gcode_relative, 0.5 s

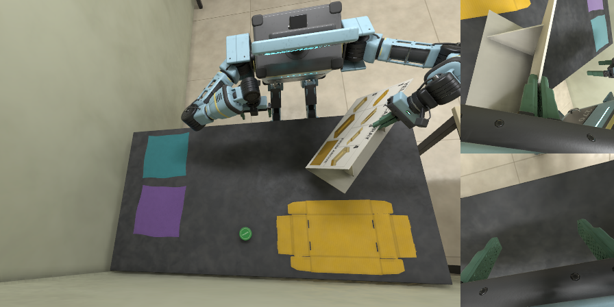R 313 -189 984, 0 0 -100, 0 100 0, 110. L 481 250 1136, 13 -65 -74, -54 -68 50, 3. Base. Camera 904 -76 2036, -36 -20 -91, -2 98 -21

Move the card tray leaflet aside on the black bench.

T2 G91 G1 X-6.2 Y75.3 Z0.2 A0.1 B0.2 C11.6 S0.0
